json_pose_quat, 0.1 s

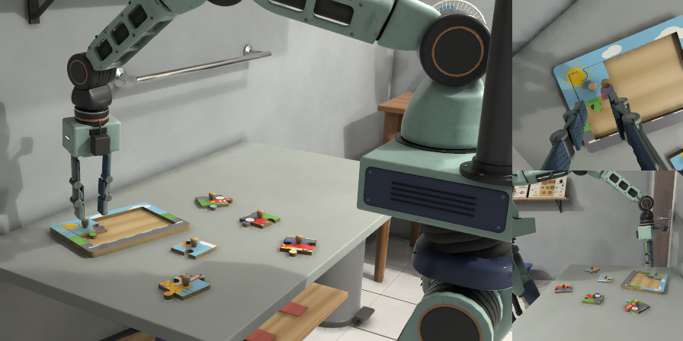R 685 108 819, 12 -5 -99, -38 -92 0, 36. Base. Camera -263 1051 1303, 49 -82 -30, -85 -52 3
{"arm": {"position": [0.685, 0.108, 0.819], "rotation": [0.014, 0.979, -0.195, 0.063], "gripper": 0.036}, "base": [0.000, 0.000, 0.000]}

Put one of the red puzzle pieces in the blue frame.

{"arm": {"position": [0.636, 0.119, 0.822], "rotation": [0.011, 0.973, -0.228, 0.038]}}
